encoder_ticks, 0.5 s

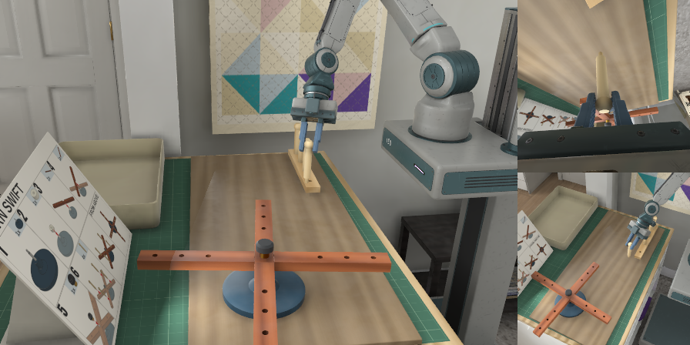R joints 66 44 66 139 -23 12 -56, 436 56 970, 24 53 -81, -91 41 1, 23. Torso joints 585. Base. Camera 734 1203 1418, -14 -91 -40, -99 14 1
2804,2549,2794,3626,1791,2180,1415,23,585,0,0,2048

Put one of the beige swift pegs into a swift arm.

2543,2514,2754,3523,1845,2174,1521,22,585,0,0,2048
